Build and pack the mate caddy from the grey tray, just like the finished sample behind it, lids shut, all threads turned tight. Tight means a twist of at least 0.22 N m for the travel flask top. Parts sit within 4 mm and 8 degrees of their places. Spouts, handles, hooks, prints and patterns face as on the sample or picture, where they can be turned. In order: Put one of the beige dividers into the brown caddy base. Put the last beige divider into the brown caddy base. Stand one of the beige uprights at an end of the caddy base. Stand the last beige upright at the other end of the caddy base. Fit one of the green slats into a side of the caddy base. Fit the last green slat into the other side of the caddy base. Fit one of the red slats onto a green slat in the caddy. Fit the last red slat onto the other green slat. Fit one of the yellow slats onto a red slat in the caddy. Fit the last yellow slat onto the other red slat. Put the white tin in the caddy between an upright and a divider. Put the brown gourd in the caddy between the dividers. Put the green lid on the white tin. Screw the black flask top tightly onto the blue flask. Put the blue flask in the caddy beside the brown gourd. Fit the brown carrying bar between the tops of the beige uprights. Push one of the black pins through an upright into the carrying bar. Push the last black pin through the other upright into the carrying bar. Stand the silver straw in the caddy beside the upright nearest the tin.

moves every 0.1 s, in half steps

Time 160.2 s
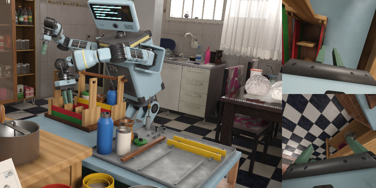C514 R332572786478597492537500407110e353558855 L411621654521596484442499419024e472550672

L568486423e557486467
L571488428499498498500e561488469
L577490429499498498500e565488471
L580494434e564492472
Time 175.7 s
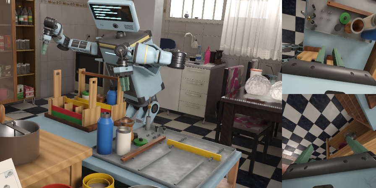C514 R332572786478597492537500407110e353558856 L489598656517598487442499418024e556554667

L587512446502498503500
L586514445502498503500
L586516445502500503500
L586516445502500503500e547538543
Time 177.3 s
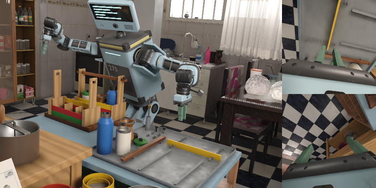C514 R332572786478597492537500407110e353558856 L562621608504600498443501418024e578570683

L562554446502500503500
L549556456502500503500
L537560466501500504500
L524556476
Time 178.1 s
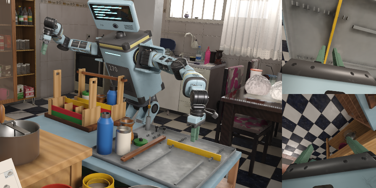C514 R332572786478597492537500407110e353558856 L575641596500600501443500418024e561565669

hold
L498502501
L498512501
L498526501
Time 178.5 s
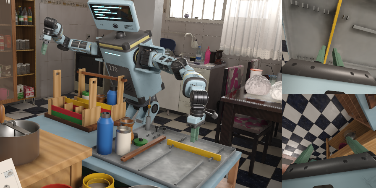C514 R332572786478597492537500407110e353558856 L575642596500600500443500418024e561566669

L498538501e485522493
L497544500e483530493
L501540502
L500528500
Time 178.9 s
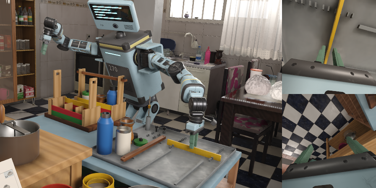C514 R332573786478597492537501407110e353558855 L574650597500600501443500418024e557571668

L499514498
hold
L500500500
hold
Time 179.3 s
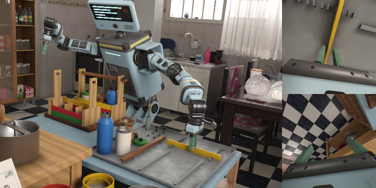C514 R332572786478597492537500407110e353558855 L574652596500600500443500418024e556572667

L501500502500500500476
L500500500
hold
hold
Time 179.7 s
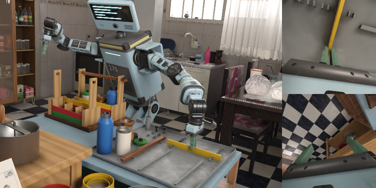C514 R332572786478597492537500407110e353558855 L574652596500600500443500418007e556572667

hold
hold
L500484500
L500466500
L497446500
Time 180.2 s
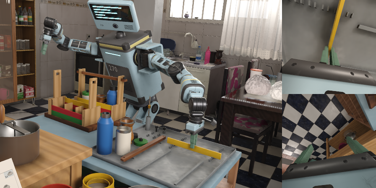C514 R332572786478597492537500407110e353558855 L574648596500600500443500418007e558570668

L492430499498500501500
L475418496
L455412492498500501500
L435418494498500501500
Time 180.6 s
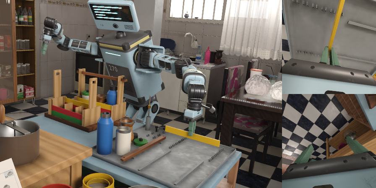C514 R332572786478597492537500407110e353558855 L569631596499600499443499418007e566564672

L424428500
L415438504498500501500
L407446507
L403454512498500501500
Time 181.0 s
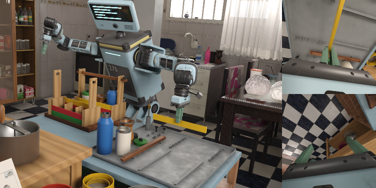C514 R332572786478597492537501407110e353558855 L551617596499600498443497418007e567562673

L399458517500500503500
L399464520500500503500
L398468522500502503500
L398472525498502501500
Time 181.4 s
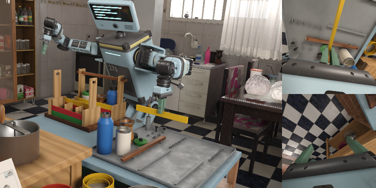C514 R332572786478597492537501407110e353558855 L529608601498600497443496418007e564561671

L400474529498500501500
L400476531498500504500
L401478533e474484484
L399480534e467482481
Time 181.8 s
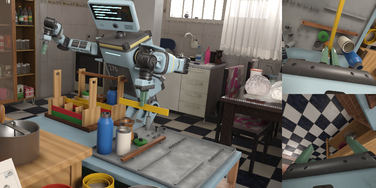C514 R332572786478597492537501407110e353558856 L507603607497600495443494418007e559559668

L400482536498500501500e463484479
L400488539498500501500e461486479
L401486540e456482482
L402488542498502501500
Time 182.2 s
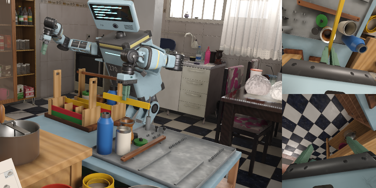C514 R332572786478597492537500407110e353558856 L486599616496600494443493418007e550555664

L403490543
L403494546500500503500
L404494548498500504500
L405496549e439482487
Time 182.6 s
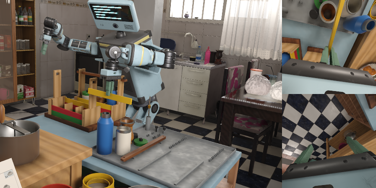C514 R332572786478597492537501407110e353558856 L465598626495600492443491419007e538552660

L406498551e434480490
L408498553498500501500e431484492
L409502554e431488495
L410504556498502501500e428490499
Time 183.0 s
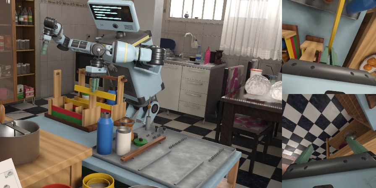C514 R332572786478597492537501407110e353558855 L444597637495599491443490419007e522549658

L411506558497502502500e428490502
L412510562498500504500
L416516564
L418518565498500501500
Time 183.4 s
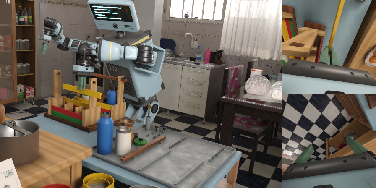C514 R332572786478597492537501407110e353558855 L425600651493599490443488419007e506548659

L421524568e425502516
L426532569500502503500e429506518
L433540569e433508520
L448550561498500501500e444520517
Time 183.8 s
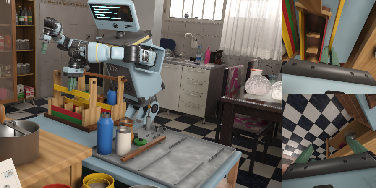C514 R332572786478597492537500407110e353558856 L410605664492599489442487420007e489549663

L462560551498500501500e456526514
L479556532
L490546514498500501500
L498528504498500501500
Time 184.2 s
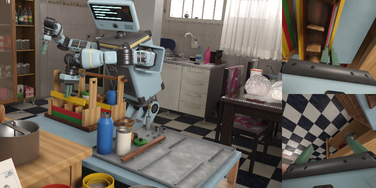C514 R332572786478597492537500407110e353558856 L403617673492599488442485420007e482554665

hold
hold
hold
Le497488502
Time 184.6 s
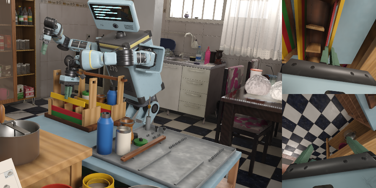C514 R332572786478597492537500407110e353558856 L403619673492599487442485420007e482555665

L500500500e496472505
Le496462508
Le491460511
Le494460512
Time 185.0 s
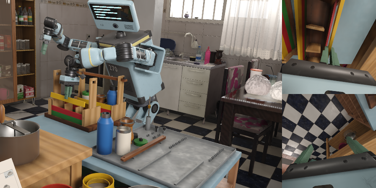C514 R332572786478597492537500407110e353558856 L403619673492599487442485420007e481548667

Le490460514
hold
L500498500e496486505
hold
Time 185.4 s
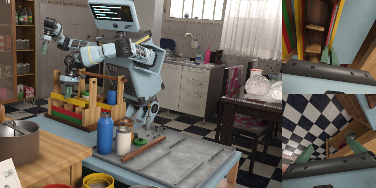C514 R332573786478597492537501407110e353558856 L403620673492599487442485420007e480542669

hold
hold
L500502500
L502510499
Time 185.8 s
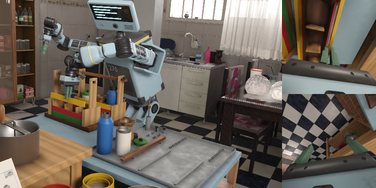C514 R332572786478597492537500407110e353558855 L403620673492599487442485420007e480542669

L502516499498500501500
L502518499
L501516502
L502510503
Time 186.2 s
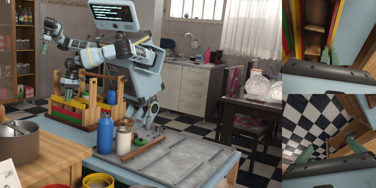C514 R332572786478597492537500407110e353558855 L403623673491599486442484420007e480544669

L503504505503500498500
L501504502511500492500
L500504500520500486500
L499506498518500487500
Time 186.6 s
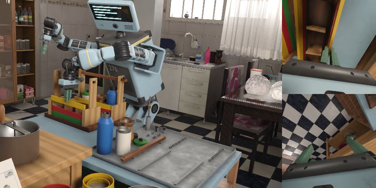C514 R332572786478597492537500407110e353558855 L403624673498600496442495419007e478546669

L499508498510500493500
L499504498503500498500
L499500498
hold
hold
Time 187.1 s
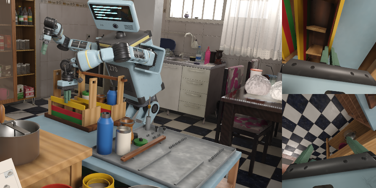C514 R332572786478597492537500407110e353558855 L403625673500600499442499419007e477548669

L500510500
L500522500
L500526500
L500524500e494508502
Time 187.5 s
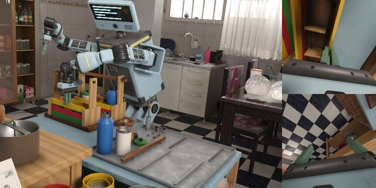C514 R332572786478597492537500407110e353558855 L403629673500600499442499419007e476551669

L500520500e494506502
L501516502502500499500e498506501
L503510500
hold
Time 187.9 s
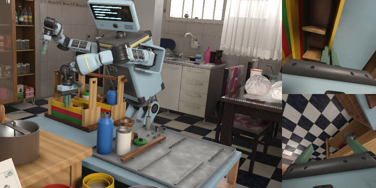C514 R332572786478597492537500407110e353558856 L403631673500600499442499419007e475551669

L500504500500500500500
L500502500
hold
hold
L500502500500500500512
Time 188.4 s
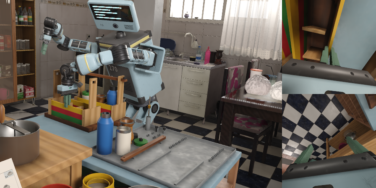C514 R332572786478597492537500407110e353558856 L403631673500600499442499419007e475551669

hold
hold
hold
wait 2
L500484500500500500540
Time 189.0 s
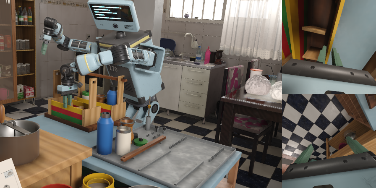C514 R332572786478597492537500407110e353558856 L403631673500600499442499419019e475552669

L500468500500500500540
L500448500500498500540
L499436496500494500540
L502438479501486502540e516468498
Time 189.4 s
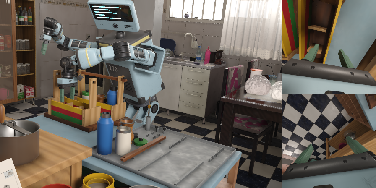C514 R332572786478597492537500407110e353558856 L403620672500600499444499417073e477547669

L506446457503480505500e520476493
L516456432503472505500e532486487
L530462413505466507500e541492481
L542470407503466508500e553494478
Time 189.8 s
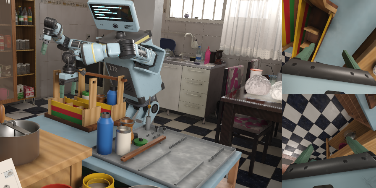C514 R332572786478597492537500407110e353558856 L408610656495600502464500407092e484543667

L549472409500466507500e556494478
L557478414502466506500e557498480
L559476414502466506500e559498483
L565482415500468507500e560500485
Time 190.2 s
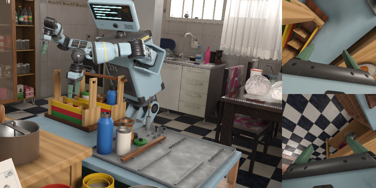C514 R332572786478597492537500407110e353558856 L420605637490599501489500401092e497542662

L567486418500468507500e560500487
L571486423500468507500e564502490
L574484424500468507500e561500494
L578488426499468506500
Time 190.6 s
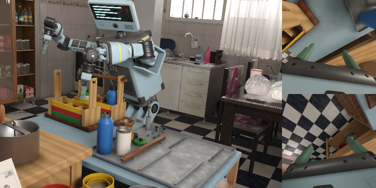C514 R332572786478597492537500407110e353558856 L436602620484599498514500401092e510542660

L581494428499468506500
L582492433497470507500
L586498435497470507500
L588500438497470507500e552504500
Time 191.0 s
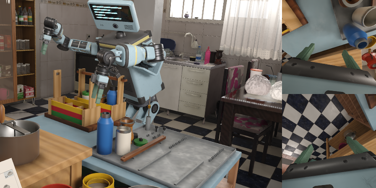C514 R332572786478597492537500407110e353558855 L455601606480598493536501407092e523545659

L590504440498470504500
L591508446496470505500
L594516449496470505500
L595524455496472505500
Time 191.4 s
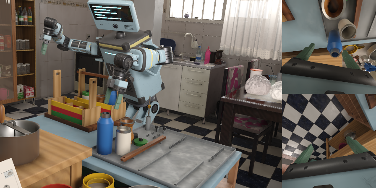C514 R332572786478597492537500407110e353558855 L475603594478597486556501417092e535548660

L592536460496472505500
L579550469496472505500
L562558476495474503500
L537556484497480502500
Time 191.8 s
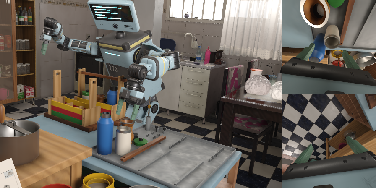C514 R332572786478597492537500407110e353558855 L491615587478595479572501430092e545554662

L518548487498486501500
L504528492498492501500
hold
hold
hold
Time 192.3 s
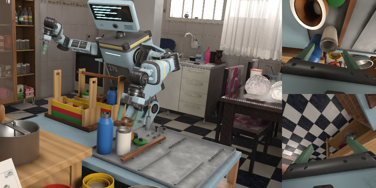C514 R332572786478597492537500407110e353558855 L492620586479595477575501434092e545556662

hold
L499508498
L497518495
L493528493
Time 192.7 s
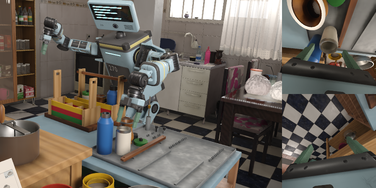C514 R332572786478597492537500407110e353558855 L491622585479595477575501434092e545557662

L491536491
L493536493
L493532493
L495524493
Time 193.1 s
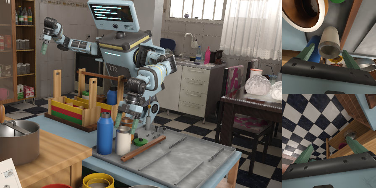C514 R332572786478597492537500407110e353558855 L490629584479595477575501434092e541559660

L497518495
L498510497
hold
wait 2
L500500500500500500460
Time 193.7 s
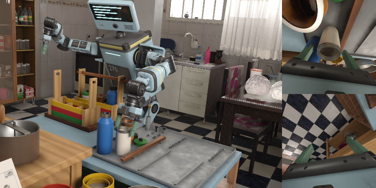C514 R332572786478597492537500407110e353558855 L489631583479595477575501434092e539560660

L500500500500500500460
L500500500500500500460
L500500500500500500460
L500500500500498500490
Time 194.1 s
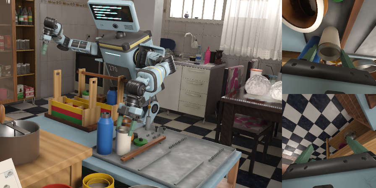C514 R332572786478597492537500407110e353558855 L489631583479595477575501434071e539560660

L500500500500498500490
L500500500500500500490
hold
hold
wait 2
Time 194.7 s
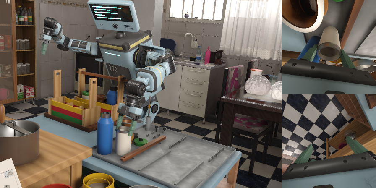C514 R332572786478597492537500407110e353558855 L489631583479595477575501434071e539560660

L500484500
L500468500
L503446500
L505430504e516474506
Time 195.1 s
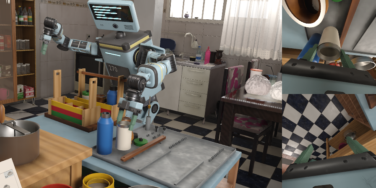C514 R332572786478597492537500407110e353558855 L489625583479595477575501434071e541558660

L505412511e524468510
L510400518e529472514
L511398526e532476514
L511402536500504500500e536478516
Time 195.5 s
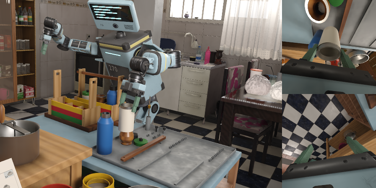C514 R332572786478597492537500407110e353558856 L492601588479595477575501434071e547552663

L508406546500510500500e536486516
L505408555500514500500e535498515
L502414565502516499500
L498418570502516499500
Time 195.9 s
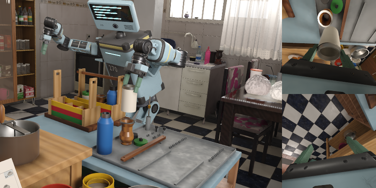C514 R332572786478597492537500407110e353558855 L493582601477595479568500426071e555551667

L495426577500516500500
L490432583501516502500
L483442590503516500500e512508504
L478450594502516499500
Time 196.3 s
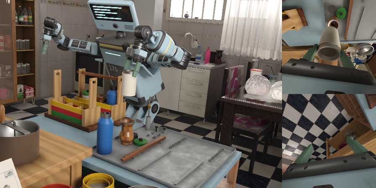C514 R332572786478597492537500407110e353558855 L491568619475595482559500419071e560552669

L472460596502516499500
L464466599503516500500
L457476599503516500500
L451484598501516502500
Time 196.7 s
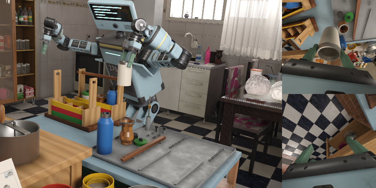C514 R332572786478597492537500407110e353558855 L483561640473595484549500413071e560551669

L446492597503516500500
L440500596503518500500
L433508593503518500500
L430512588503516500500
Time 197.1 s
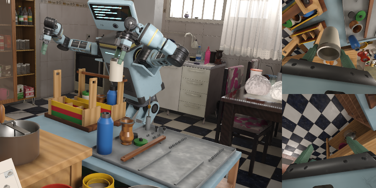C514 R332572786478597492537501407110e353558855 L471561660471595488538500408071e555547667

L427518583503516500500
L424524580501518502500e445472485
L421528575500518500500e441468485
L419528572500516500500
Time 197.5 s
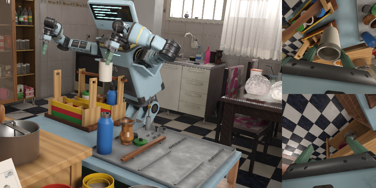C514 R332572786478597492537501407110e353558855 L454566677471595491527499404071e543541664

L417532566503516500500
L415536560503516500500
L412538552501516502500e411482494
L410538549501516502500e410482500
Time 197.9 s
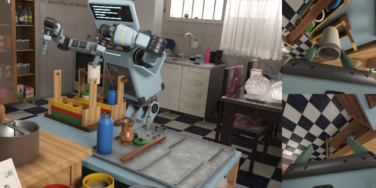C514 R332572786478597492537501407110e353558855 L435574690470595495515500401071e524536661

L408538543501516502500e406494502
L407542538500516500500e401504506
L404544531500516500500e405512508
L404544523500516503500e407516514
